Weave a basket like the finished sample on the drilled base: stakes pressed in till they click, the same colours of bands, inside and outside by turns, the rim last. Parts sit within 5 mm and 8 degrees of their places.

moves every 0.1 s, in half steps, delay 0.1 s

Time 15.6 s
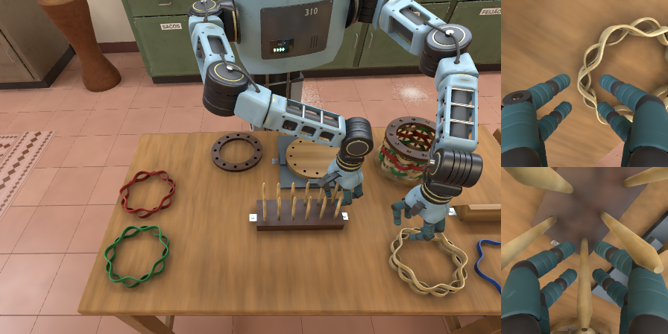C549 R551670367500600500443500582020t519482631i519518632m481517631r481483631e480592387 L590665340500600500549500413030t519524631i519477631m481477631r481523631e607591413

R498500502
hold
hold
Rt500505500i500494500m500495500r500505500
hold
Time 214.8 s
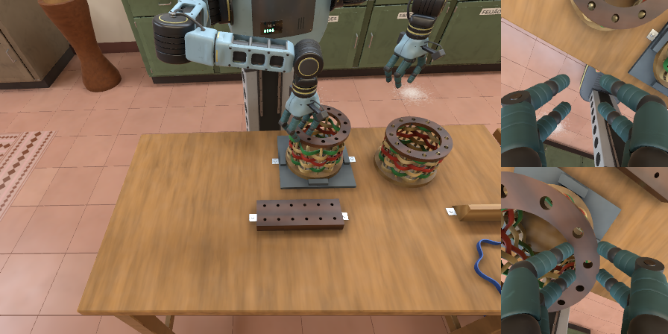C549 R526642404500600500413500451022t518482631i519520631m481521630r481483631e451577415 L606631446499600500412499453031t519524631i519476631m481476631r481524631e643585513

R496526503
R496530501
R498530500500500498500
R498528502
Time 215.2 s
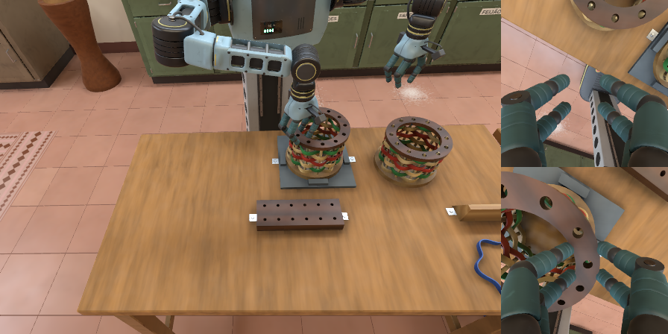C549 R526646404502600501412502452022t518482631i519520631m481521630r481483631e450579415 L606631446500600500412500453031t519524631i519476631m481476631r481524631e643585513

R498520502
hold
hold
hold
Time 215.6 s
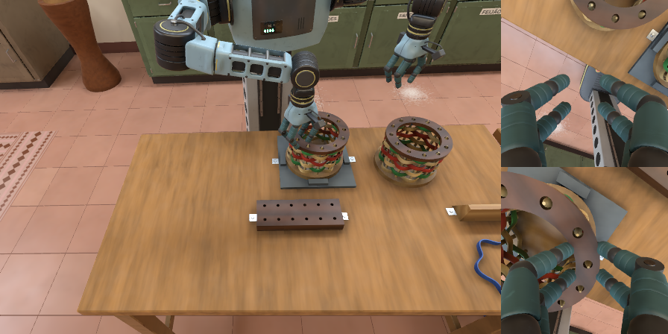C549 R526649404502600500413502452022t518482631i519520631m481521630r481483631e451580415 L606631446499600500412499453031t519524631i519476631m481476631r481524631e643585513

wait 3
R496500501
hold
hold
Rt500509497i500487496m500487496r500512496
R496498503t500500501i500501500m500501500r500501500
Rt500498500i500502500m500502500r500498500
R496496503t500496500i500504500m500504500r500496500
R498492500t500489500i500510500m500510500r500488500
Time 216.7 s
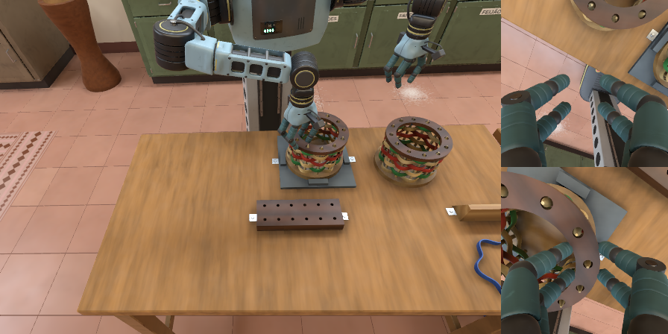C549 R526649404502600500412502452027t518480631i519523631m481523631r481480631e450580415 L606631446499600500412499453031t519524631i519476631m481476631r481524631e643585513

R498484500t501480499i500517499m500518500r500478499
R498466502498500502500t501485500i500513500m500513500r500483500
R496450503499500504500r500490500
R490438500m500502500r500498500
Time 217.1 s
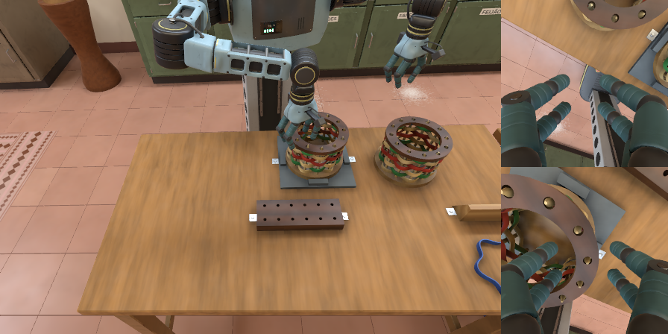C549 R526646404502600500412502452058t519462631i519537631m481537631r481463631e450580415 L606631446500600500412500453031t519524631i519476631m481476631r481524631e643585513

R477436498
R443442490500500502500
R410454484
R379466476e398488529
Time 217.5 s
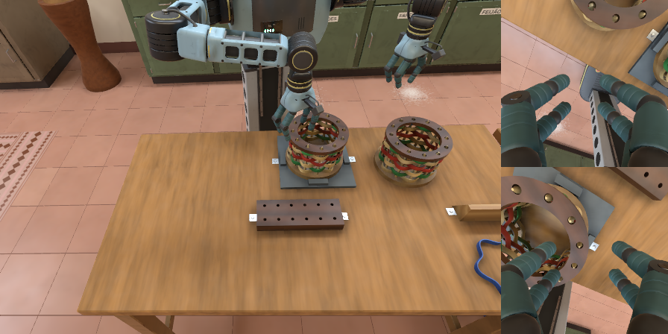C549 R522637403500600500413500452060t519461631i519538631m481538631r481462631e447575416 L606631446499600500412499453031t519524631i519476631m481476631r481524631e643585513

R365474474e389492539
R363478475e389496547
R372482477
R395486481
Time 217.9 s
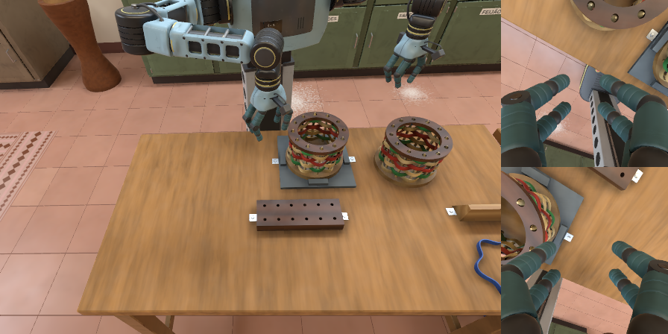C549 R502633398501600500412500452060t519461631i519538631m481538631r481462631e431574421 L606631446499600500412499453031t519524631i519476631m481476631r481524631e643585513

R420490486
R450494493
hold
hold
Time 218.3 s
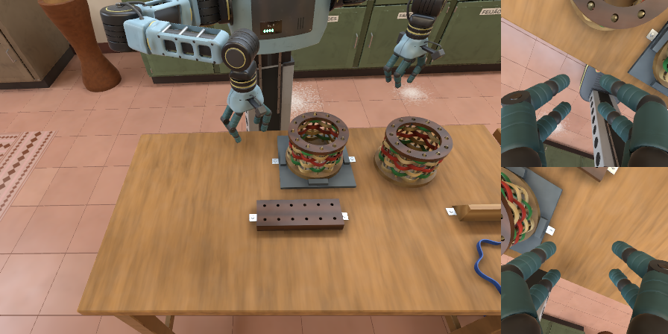C549 R490631396500600500413500452060t519461631i519538631m481538631r481462631e420575427 L606631446500600500412500453031t519524631i519476631m481476631r481524631e643585513

hold
hold
hold
hold
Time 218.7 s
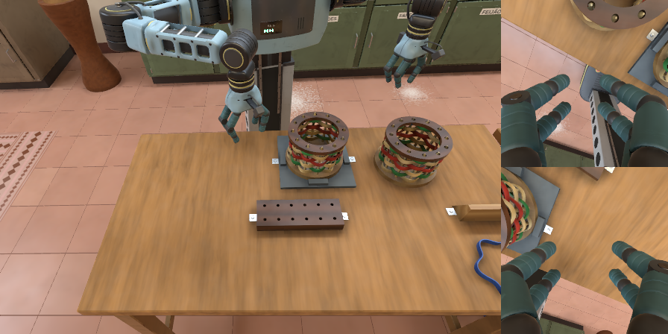C549 R489631396500600500412500452060t519461631i519538631m481538631r481462631e419575428 L606631446500600500412500453031t519524631i519476631m481476631r481524631e643585513

hold
hold
hold
hold
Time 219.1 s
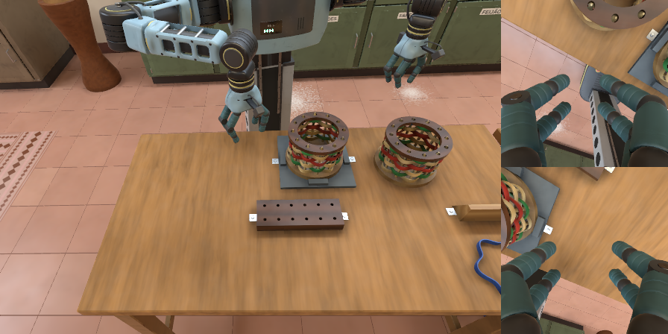C549 R489631396500600500412500452060t519461631i519538631m481538631r481462631e419575428 L606631446500600500412500453031t519524631i519476631m481476631r481524631e643585513

done
